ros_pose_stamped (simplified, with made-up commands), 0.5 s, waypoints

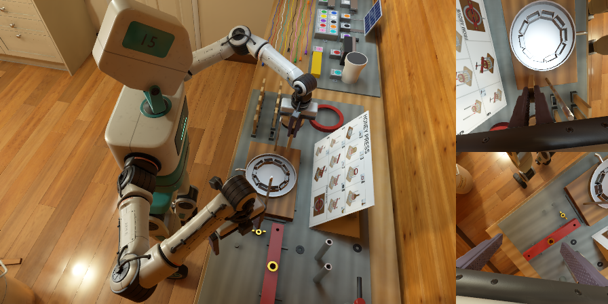R 360 -360 319, 0 0 -100, 79 61 0, 128. L 550 133 202, 0 1 -100, -99 12 0, 11. Base. Camera 365 -685 1178, -5 58 -81, 100 9 0
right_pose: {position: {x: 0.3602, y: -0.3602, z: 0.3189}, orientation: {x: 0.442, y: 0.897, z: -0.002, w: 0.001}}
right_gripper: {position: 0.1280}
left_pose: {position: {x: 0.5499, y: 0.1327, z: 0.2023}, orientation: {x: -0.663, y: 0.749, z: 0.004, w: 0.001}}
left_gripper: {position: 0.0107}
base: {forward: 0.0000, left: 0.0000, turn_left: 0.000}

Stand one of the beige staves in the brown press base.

right_pose: {position: {x: 0.3601, y: -0.3600, z: 0.3189}, orientation: {x: 0.442, y: 0.897, z: -0.001, w: 0.000}}
left_pose: {position: {x: 0.5499, y: 0.0239, z: 0.2084}, orientation: {x: -0.659, y: 0.752, z: 0.001, w: 0.000}}
left_gripper: {position: 0.0002}
